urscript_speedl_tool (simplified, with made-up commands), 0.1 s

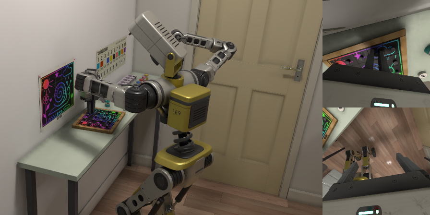R 119 648 1997, 0 100 0, 65 0 76, 110. L -312 873 1920, 0 100 0, 66 0 75, 13. Base. Camera 904, 3 39 92, 100 -9 0

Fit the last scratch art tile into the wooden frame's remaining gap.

right: speedl(in_tool([0.000, 0.000, 0.000, 0.00, 0.00, 0.00]), a=5)
right: rq_move(0)
left: speedl(in_tool([0.000, 0.000, 0.000, 0.00, 0.00, 0.00]), a=5)
left: rq_move(194)
set_base([0.000, 0.000, 0.00])
